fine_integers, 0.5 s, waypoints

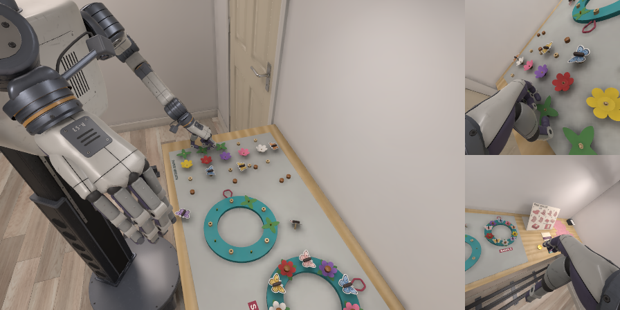R 451 -220 506, 0 0 -100, 98 -21 0, 96, tips 15 -12 123, 21 106 124, 4 106 125, -13 107 122, -28 104 102. L 257 406 22, -1 0 -100, -98 -17 0, 22, tips 17 -21 107, 17 -73 108, 6 -43 74, -10 -40 66, -21 -39 60. Base. Camera 649 -390 800, -22 70 -68, 95 30 0
45074,-22042,50551,-24479,-19682,15,9600,1494,-1204,12306,2111,10565,12424,395,10633,12532,-1255,10669,12162,-2815,10436,10223,25693,40639,2170,24060,-20168,-80,2217,1698,-2098,10659,1651,-7299,10753,623,-4333,7397,-966,-4040,6600,-2131,-3897,5966,0,0,0

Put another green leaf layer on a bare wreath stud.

45042,-22060,50557,-24478,-19682,9,9600,1492,-1200,12307,2112,10562,12425,393,10631,12533,-1256,10666,12164,-2815,10434,10224,25684,40614,1182,24066,-20178,-57,2209,1692,-2149,10664,1652,-7239,10743,624,-4337,7367,-972,-4067,6566,-2100,-3904,5930,6,-10,2
